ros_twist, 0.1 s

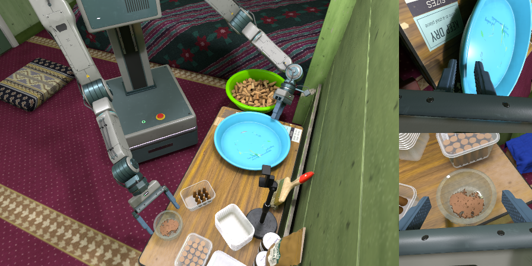R 766 -90 66, 69 32 -65, 42 -91 0, 110. L 497 519 53, 41 -58 -70, 22 -69 69, 27. Camera 1168 -71 927, -62 20 -76, 36 93 -5

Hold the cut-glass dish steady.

right_twist: {linear: {x: -0.111, y: -0.053, z: 0.155}, angular: {x: 0.00, y: 0.00, z: 0.00}}
right_gripper: {position: 0.110}
left_twist: {linear: {x: -0.091, y: -0.033, z: 0.119}, angular: {x: -0.02, y: 0.06, z: 0.01}}
left_gripper: {position: 0.045}
